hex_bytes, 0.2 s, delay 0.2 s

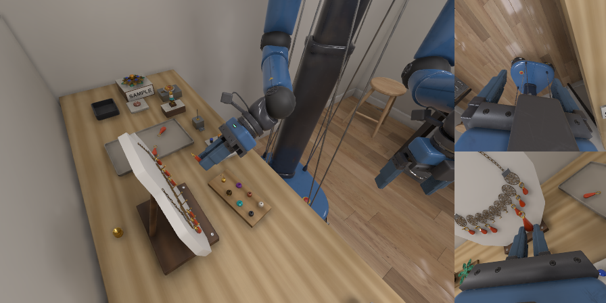R -36 392 325, -76 50 -41, -28 31 91, 16. L 426 387 269, 0 100 0, -99 0 13, 94. Base. Camera 509, 3 74 67, 100 -4 0

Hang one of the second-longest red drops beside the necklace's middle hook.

7F57C78748237F57B6FED800800800800800800000800800800
